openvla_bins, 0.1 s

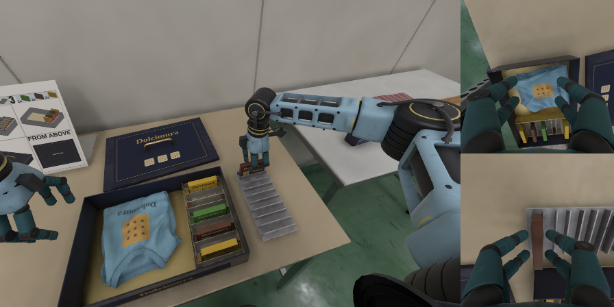R 78 30 646, 0 69 72, 28 69 -66, 25, tips 18 -21 131, 19 21 131, -19 21 131, -19 -20 131. L -355 124 382, 0 69 73, -13 -72 68, 59, tips 18 38 131, 19 -38 131, -19 -38 131, -19 38 131. Base. Head -17 46. Camera 554, 0 -69 -72

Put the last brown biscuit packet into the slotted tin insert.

128 128 128 128 128 128 38 128 128 128 128 128 128 128 128 128 128 128 128 128 128 128 128 128 128 136 128 128 128 128 128 128 128 128 128 128 128 128 128 128 128 128 128
